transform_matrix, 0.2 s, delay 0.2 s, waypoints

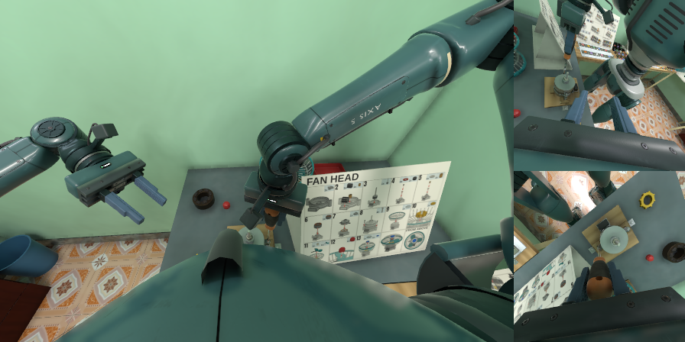R 289 -71 1002, -1 1 -100, 45 89 1, 33. L 308 175 1072, -55 -69 -48, -83 50 24, 42. Base. Head -8 48. Camera 107 -11 1372, 66 -9 -74, -14 -99 0
right matrix: -0.893 0.449 -0.006 0.289 0.449 0.893 0.012 -0.071 0.011 0.008 -1.000 1.002; gripper: 0.033
left matrix: -0.071 -0.832 -0.551 0.308 -0.530 0.499 -0.686 0.175 0.845 0.243 -0.476 1.072; gripper: 0.042
base: 0.000 0.000 0.000
head: -0.141 0.836

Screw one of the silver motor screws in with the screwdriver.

right matrix: -0.892 0.451 -0.006 0.289 0.451 0.892 0.013 -0.072 0.011 0.009 -1.000 1.007; gripper: 0.000
left matrix: -0.067 -0.832 -0.551 0.308 -0.533 0.497 -0.685 0.175 0.844 0.247 -0.476 1.072
base: 0.000 0.000 0.001
